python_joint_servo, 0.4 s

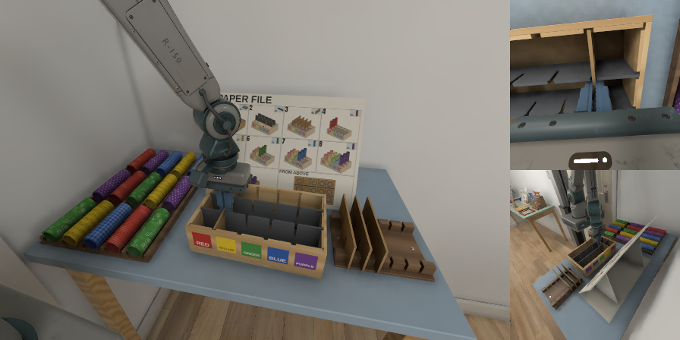R joints -1 33 -24 122 27 29 -46, 458 -133 62, 0 0 -100, -6 100 0, 3. Torso joints 511. Camera 95 -320 427, 80 26 -54, 30 -95 -1
arm.servo_j([-0.024, 0.579, -0.412, 2.137, 0.468, 0.507, -0.801])
arm.gripper.move(0.003)
torso.move(0.511)

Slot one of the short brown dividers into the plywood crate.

arm.servo_j([-0.023, 0.580, -0.411, 2.137, 0.469, 0.505, -0.802])
arm.gripper.move(0.018)
